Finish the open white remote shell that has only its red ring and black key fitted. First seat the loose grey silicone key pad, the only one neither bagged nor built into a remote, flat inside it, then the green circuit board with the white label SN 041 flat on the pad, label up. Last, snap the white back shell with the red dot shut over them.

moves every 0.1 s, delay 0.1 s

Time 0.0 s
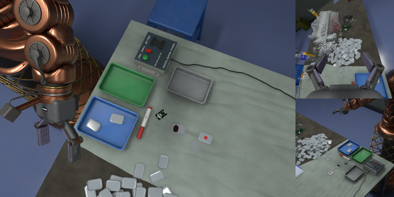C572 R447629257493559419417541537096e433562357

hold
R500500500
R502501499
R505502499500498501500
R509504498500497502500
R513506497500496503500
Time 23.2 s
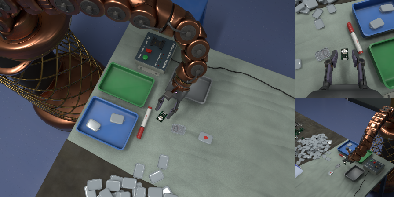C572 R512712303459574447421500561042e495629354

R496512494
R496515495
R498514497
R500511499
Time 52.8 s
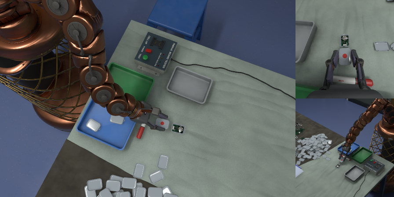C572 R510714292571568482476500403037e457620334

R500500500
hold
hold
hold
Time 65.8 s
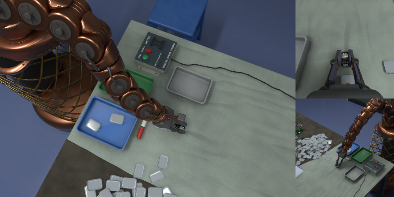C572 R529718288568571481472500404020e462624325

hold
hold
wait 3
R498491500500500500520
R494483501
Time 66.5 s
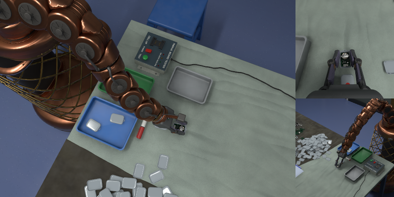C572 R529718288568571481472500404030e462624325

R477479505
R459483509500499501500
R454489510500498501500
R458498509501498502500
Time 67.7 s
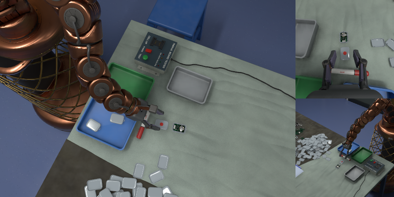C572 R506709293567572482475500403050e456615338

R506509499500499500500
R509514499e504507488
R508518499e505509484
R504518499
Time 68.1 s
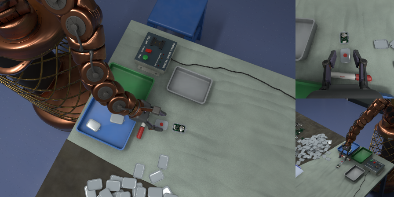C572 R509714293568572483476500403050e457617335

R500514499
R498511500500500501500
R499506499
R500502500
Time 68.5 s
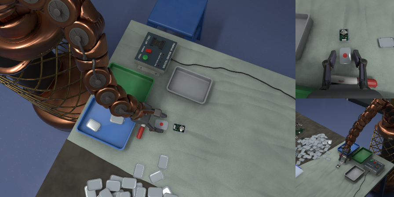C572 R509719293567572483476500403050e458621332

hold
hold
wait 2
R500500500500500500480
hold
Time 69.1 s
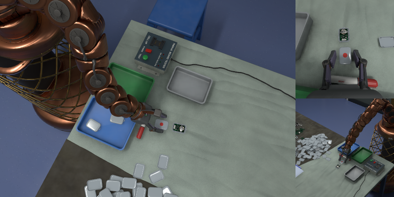C572 R509719293567572483476500403050e458622332

hold
hold
hold
hold
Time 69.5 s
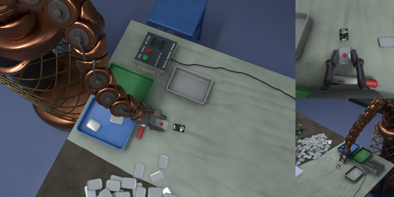C572 R509719293567572483476500403038e458622332

hold
hold
R500496500
R502491499
R509487498
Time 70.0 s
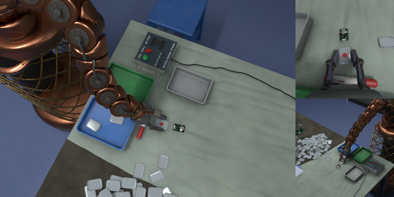C572 R509719293567572483476500403037e458621332

R517487496500499500500
R524491495
R526497494
R524500494499500499500
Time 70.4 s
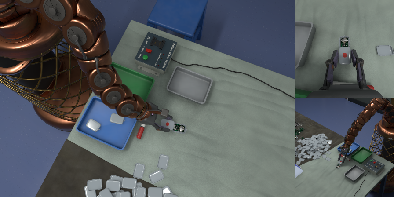C572 R516714291567572484477500403037e459617329

R523500495499499499500
R516504496
R511507498
R504507500
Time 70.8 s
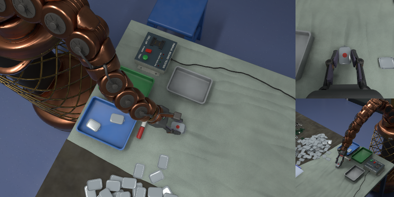C572 R525715289567572484478500403037e461619324

R500506500
R499503499
hold
R500500500
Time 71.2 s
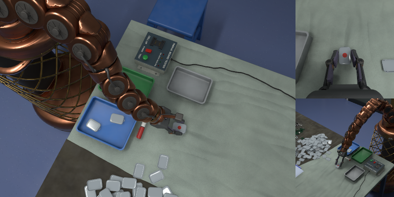C572 R527717289568572484477500403037e461622323

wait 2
R500501500
hold
R500501500
R500501500
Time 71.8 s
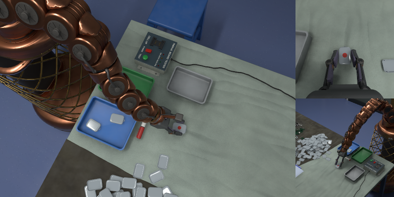C572 R527718288568572484477500403037e461622323

R500502500
hold
hold
hold
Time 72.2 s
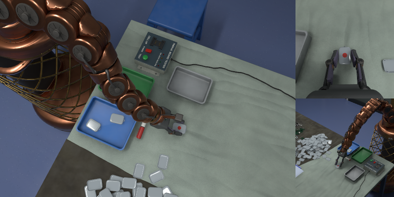C572 R527718288568572484477500403037e461623323

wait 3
R500500500500500500510
R500500500500500500508
hold
hold
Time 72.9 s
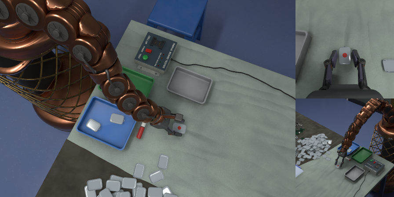C572 R527718288568572484477500403045e461623323

R500498500
R501494500
R501492501
R501493500
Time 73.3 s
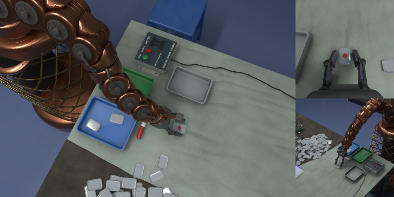C572 R527717289568572484477500403045e461622323

R500496499
hold
hold
R500500500
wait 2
R500500500501500500468
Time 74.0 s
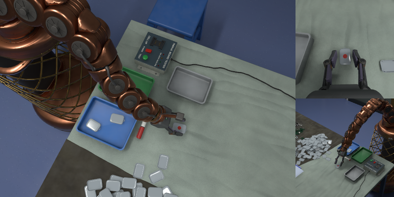C572 R527715289568572484477500403045e461620324

hold
hold
hold
hold
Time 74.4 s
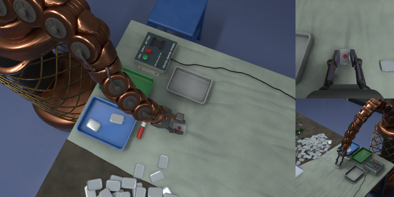C572 R527715289568572485477501403027e461620323

hold
hold
hold
R500501500
R499503500
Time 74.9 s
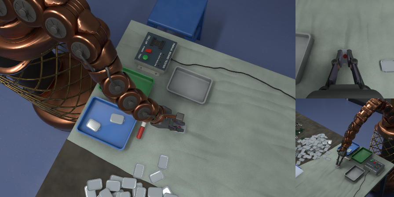C572 R527715289568572485477500403013e461620323

R499504500
R499504500
R500504499
R500504499
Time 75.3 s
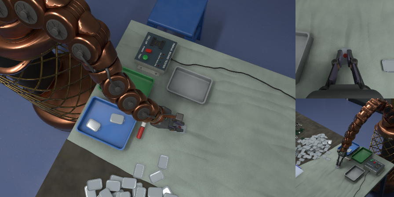C572 R527717289568572485477501403013e461621323

R500506499
R500507500500500500500
R500507500
R500507500
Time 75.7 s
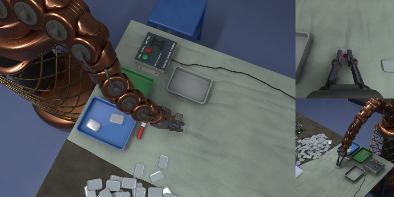C572 R527717289569571485477501403013e461622323

R500507500
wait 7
R500505500
R500503500
R500501500
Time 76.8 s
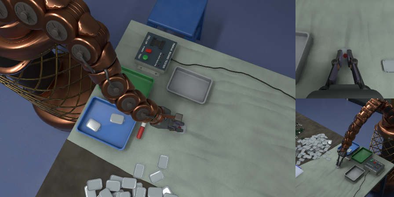C572 R527717289569571485477501403013e461622323

R500498500
R500492500
R500486500
R500490500
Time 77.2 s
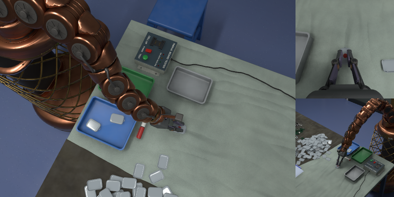C572 R527716289568572485478501403013e461621323

R500497500
hold
hold
hold
R500491500500500500540
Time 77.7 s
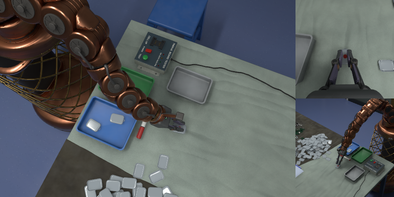C572 R527713289568572485477501403013e461618324

R498480500500500500540
R492463502500500500540
R486451503500500500540
R482450505499500500540
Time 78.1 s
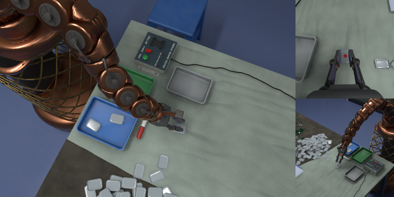C572 R525705289568572485477501403026e460611327

R480460505500500501540
R484472504500499501540e486472503
R489484502500499500540e489482499
R495494502501500500535e494491498
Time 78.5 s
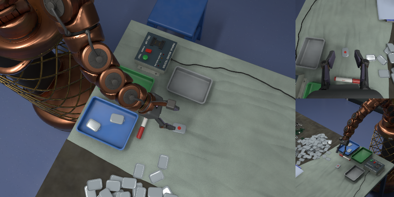C572 R517687291568572484477500403061e454595333

hold
R501499500
R501499500
hold
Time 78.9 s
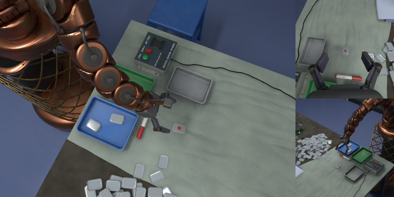C572 R516686291568572484477500403096e453593333

hold
hold
hold
hold
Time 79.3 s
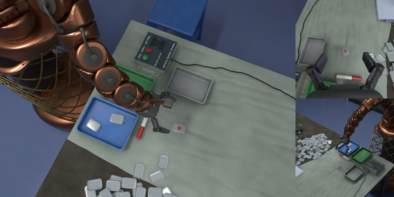C572 R516686291568572484477500403096e453593333

hold
hold
hold
hold
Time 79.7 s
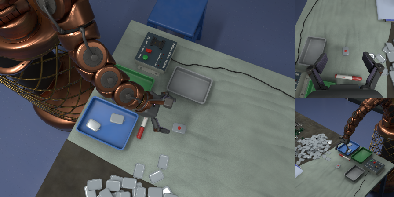C572 R516686291568572484477500403096e453593333

done
